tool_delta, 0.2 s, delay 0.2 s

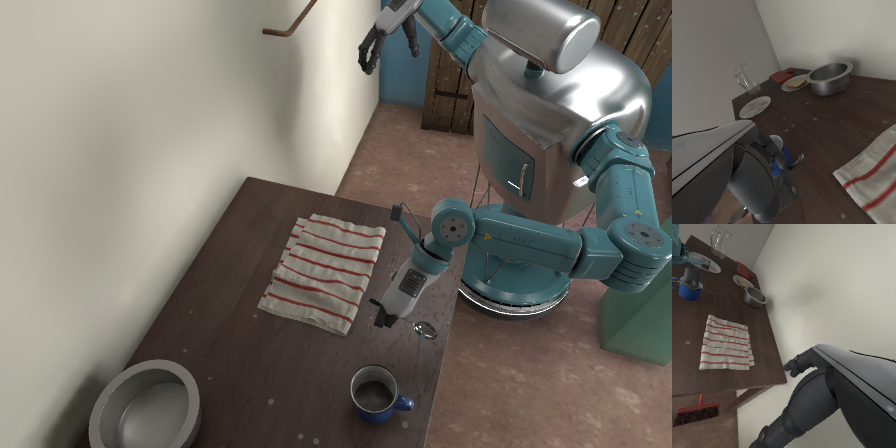R 91 556 884, 0 100 0, -90 0 -43, 96, tips 15 -12 123, 21 106 124, 4 106 125. L 48 764 397, -25 96 15, 44 -3 90, 0, tips 18 -36 106, 19 -54 108, 6 -43 69. Camera 903, -4 78 62, 100 5 0

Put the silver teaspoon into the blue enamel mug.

R500501501500500500500 L518446479496531510500t501497499i501503498m500500501
